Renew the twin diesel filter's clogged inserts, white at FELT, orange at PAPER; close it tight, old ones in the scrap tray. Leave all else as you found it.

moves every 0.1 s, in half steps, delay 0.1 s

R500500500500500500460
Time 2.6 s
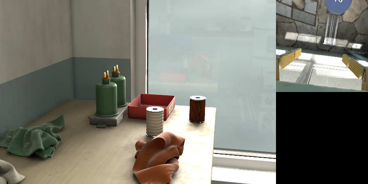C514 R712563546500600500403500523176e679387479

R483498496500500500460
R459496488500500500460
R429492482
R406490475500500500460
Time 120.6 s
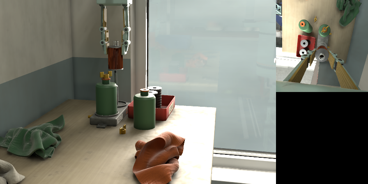C514 R479547606500600499403500523055e550388546

R503570501
R500572500
R500570500
R501570502
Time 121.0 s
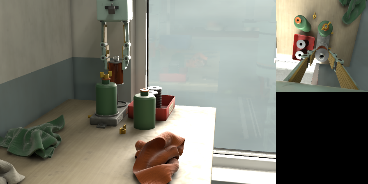C514 R480562606500600499403501523055e545396550

R501570502
R500570500
R502558499
R502544499
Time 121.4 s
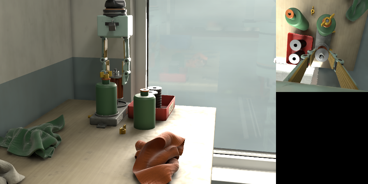C514 R479577607500600499403500523055e541405554

R503526498
R503516498
R503506498
hold
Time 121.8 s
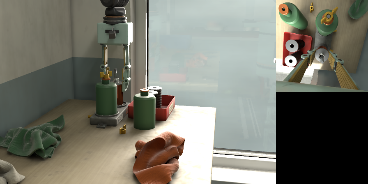C514 R479582607500600500403500523055e539409556

hold
R503500498500500500513
hold
hold
hold
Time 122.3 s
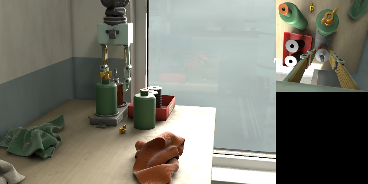C514 R480582607500600500403500523066e539409556

R500486500500500500531
R500462500
R502436496
R505418490
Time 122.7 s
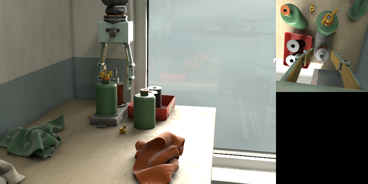C514 R480579607500600500403500523091e540406555

R516418473
R533428448
R545444426
R550450418
